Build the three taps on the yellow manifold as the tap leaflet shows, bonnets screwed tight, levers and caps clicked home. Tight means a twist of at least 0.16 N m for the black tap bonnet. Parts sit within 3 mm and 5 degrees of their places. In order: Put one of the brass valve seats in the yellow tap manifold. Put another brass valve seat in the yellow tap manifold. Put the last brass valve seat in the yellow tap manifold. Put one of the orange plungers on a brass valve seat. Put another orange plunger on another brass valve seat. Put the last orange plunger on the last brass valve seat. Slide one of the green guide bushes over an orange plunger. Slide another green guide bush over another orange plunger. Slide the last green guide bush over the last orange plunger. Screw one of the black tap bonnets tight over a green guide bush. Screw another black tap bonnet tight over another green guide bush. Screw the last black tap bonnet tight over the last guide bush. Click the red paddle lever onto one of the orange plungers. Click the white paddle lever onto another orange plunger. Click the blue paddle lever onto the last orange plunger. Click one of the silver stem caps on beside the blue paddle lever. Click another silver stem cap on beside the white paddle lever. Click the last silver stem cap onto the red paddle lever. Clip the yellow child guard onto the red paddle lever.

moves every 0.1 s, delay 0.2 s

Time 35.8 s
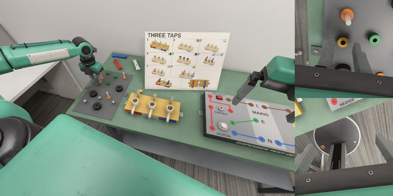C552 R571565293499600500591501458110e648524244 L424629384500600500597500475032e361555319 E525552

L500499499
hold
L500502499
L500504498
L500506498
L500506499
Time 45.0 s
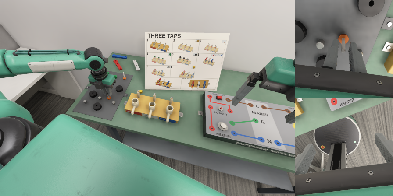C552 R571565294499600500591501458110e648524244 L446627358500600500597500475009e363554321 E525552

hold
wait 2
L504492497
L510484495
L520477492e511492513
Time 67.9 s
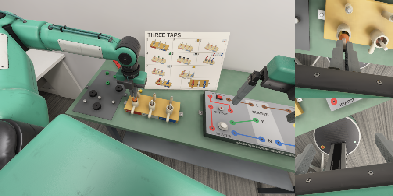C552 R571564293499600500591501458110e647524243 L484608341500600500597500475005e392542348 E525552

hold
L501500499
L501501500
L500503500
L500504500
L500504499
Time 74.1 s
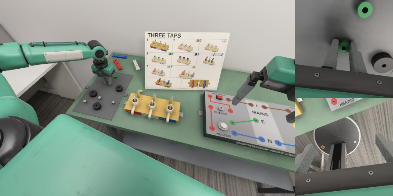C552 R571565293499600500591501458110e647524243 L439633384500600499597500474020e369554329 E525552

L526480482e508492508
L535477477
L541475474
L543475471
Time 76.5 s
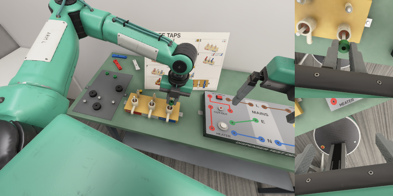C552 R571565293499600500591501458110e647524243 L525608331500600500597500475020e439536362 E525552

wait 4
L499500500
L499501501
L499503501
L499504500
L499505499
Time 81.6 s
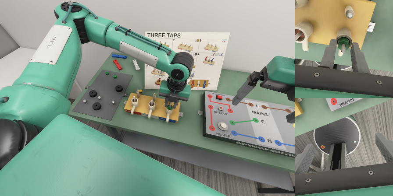C552 R571565293499600500591501458110e647524244 L525615331500600500597500475027e440541363 E525552

L499499499500500500486
hold
L499500500
hold
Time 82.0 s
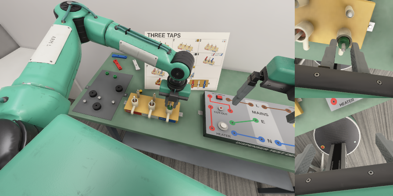C552 R571565293499600500591501458110e647524243 L525614331500600500597500475013e440541362 E525552

hold
L500499499
hold
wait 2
L499502499
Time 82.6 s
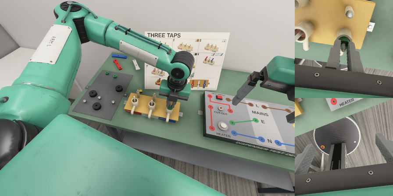C552 R571565293499600500591501458110e647524243 L525615331500600500597500475013e440541363 E525552

L499506499
L499508499
L499510499
L499513499
L499515500500500500500
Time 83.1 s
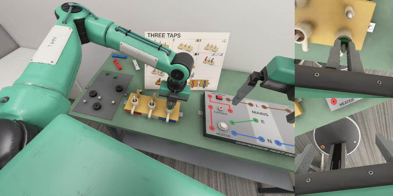C552 R571565293499600501591501458110e647524244 L525616331500600500597500475013e440542363 E525552

L499514500
L498512499
hold
hold
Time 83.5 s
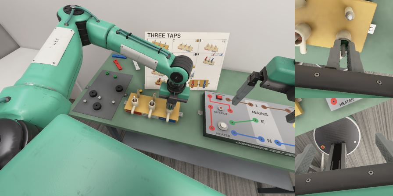C552 R571565294499600501591501458110e647524244 L525618332500600500597500475013e440543363 E525552

L498504499
L498496499
L498487499
L499477499e499486498
L498473499e496484498
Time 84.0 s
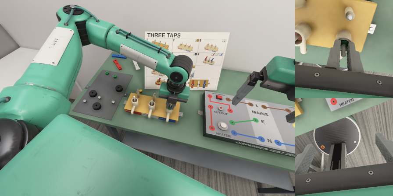C552 R571565293499600500591501458110e647524243 L525617331500600500597500475013e439542363 E525552

L496474501e495486497
L491479507
L484484513500500500519
L475490521
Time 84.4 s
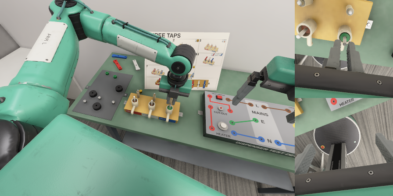C552 R571565293499600500591501458110e647524244 L524607332500600500597500475013e436536362 E525552

L467495527
L463500531
L462503533e456506490
L461507533e458507488
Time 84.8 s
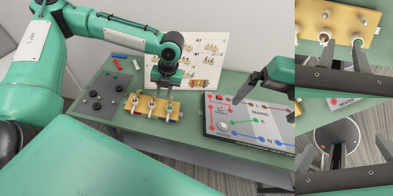C552 R571565293499600500591501458110e647524243 L513603342500600500597500475032e419537359 E525552

L461510533e460510487
L462513533e465512487
L462515534e466511486
L462517533500500500500
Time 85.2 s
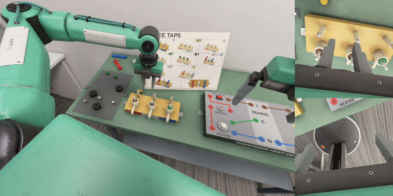C552 R571565293499600500591501458110e647524243 L496607357500600500597500475032e402541353 E525552

L462517533
L461517534
L461518534
L462518533e483508489
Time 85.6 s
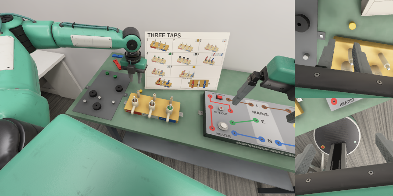C552 R571565293499600500591501458110e647524243 L479614372500600499597500475032e389547346 E525552

L462518533e486504490
L463516533
L464513532
L467511529
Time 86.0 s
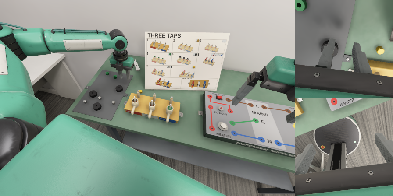C552 R571565293499600500591501458110e647524243 L462623386500600499597500475032e382549342 E525552

L473509523
L481506516
L489502509
L495500503
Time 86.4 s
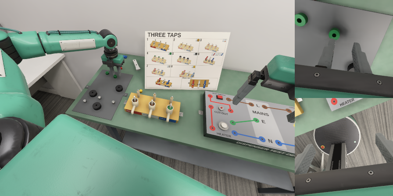C552 R571564293499600500591501458110e647524243 L449627398500600499597500475032e380551340 E525552

L499499500
hold
L501499499
hold
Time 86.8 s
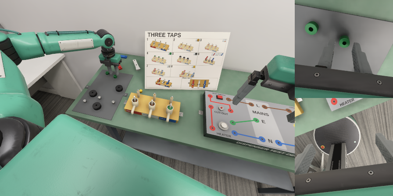C552 R571564293499600500591501458110e647524243 L447628400500600500597500475032e380552339 E525552

hold
L501499498
L502499498
hold
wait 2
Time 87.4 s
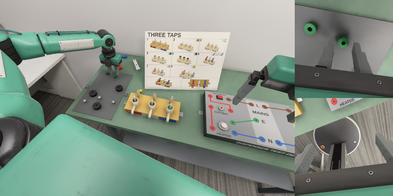C552 R571564293499600500591501458110e647524243 L448628400500600500597500475032e380552340 E525552

L500502498
L499506498
L499508498
L500508498
L500506498
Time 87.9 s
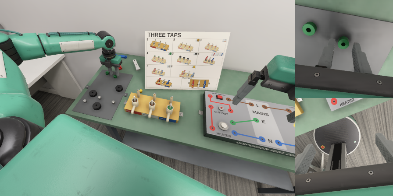C552 R571564293499600500591501458110e647524243 L447631400499600500597500475032e380552340 E525552

L500504499e503497502
Le502498502
hold
hold
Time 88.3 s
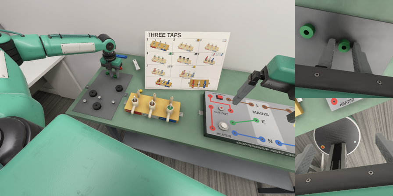C552 R571565293499600500591501458110e647524243 L447633399500600500597500474032e380553340 E525552

L500499499500500499479
hold
hold
hold
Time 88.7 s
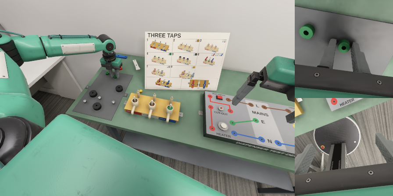C552 R571565293499600500591501458110e647524243 L447634399500600500597500475020e380553340 E525552

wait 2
L504494495
L508489490
L514483482
L521480475
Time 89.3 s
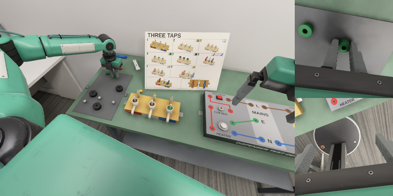C552 R571565293499600500591501458110e647524243 L449632398500600500597500475020e380553339 E525552

L528478468500500501500
L532477464e508490506
L533476462
L534476461
